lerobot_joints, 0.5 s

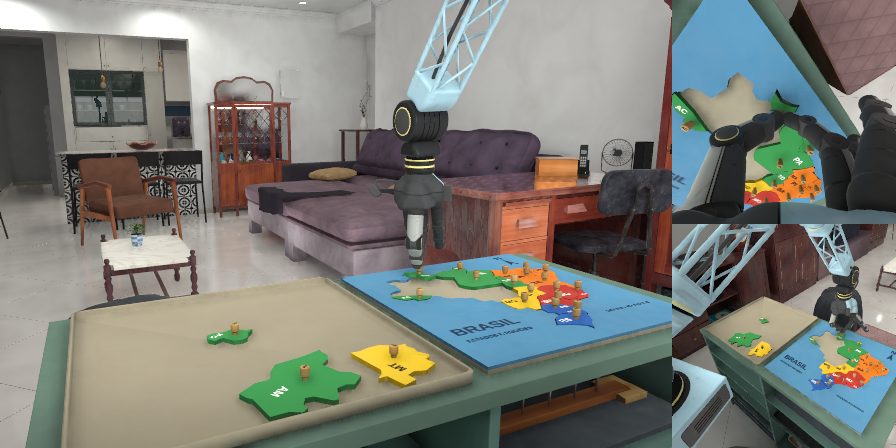R joints 23 54 3 86 -7 37 44, 775 -289 53, 3 -5 -100, 50 -87 6, 0, tips 0 -11 174, 30 104 172, 0 8 175, -30 107 171. Torso joints 536. Base. Camera 102 550 326, 73 -66 -19, -67 -74 -1
{"j1.pos": 23.5, "j2.pos": 53.9, "j3.pos": 3.1, "j4.pos": 86.2, "j5.pos": -7.3, "j6.pos": 37.4, "j7.pos": 44.2, "grip.pos": 0, "thumb_x.pos": 0.0, "thumb_y.pos": -11.3, "thumb_z.pos": 174.3, "index_x.pos": 30.3, "index_y.pos": 103.7, "index_z.pos": 172.1, "middle_x.pos": 0.0, "middle_y.pos": 7.6, "middle_z.pos": 175.2, "ring_x.pos": -30.3, "ring_y.pos": 106.8, "ring_z.pos": 171.1, "t1.pos": 536.2, "forward.pos": 0.0, "left.pos": 0.0, "turn_left.pos": 0.0}

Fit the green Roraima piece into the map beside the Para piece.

{"j1.pos": 23.7, "j2.pos": 53.4, "j3.pos": 3.7, "j4.pos": 86.4, "j5.pos": -8.0, "j6.pos": 37.7, "j7.pos": 44.8, "grip.pos": 10, "thumb_x.pos": 0.0, "thumb_y.pos": -22.1, "thumb_z.pos": 175.5, "index_x.pos": 30.3, "index_y.pos": 124.9, "index_z.pos": 156.7, "middle_x.pos": 0.0, "middle_y.pos": 19.7, "middle_z.pos": 177.8, "ring_x.pos": -30.3, "ring_y.pos": 124.9, "ring_z.pos": 156.9, "t1.pos": 535.7, "forward.pos": -0.1, "left.pos": 0.0, "turn_left.pos": 0.0}
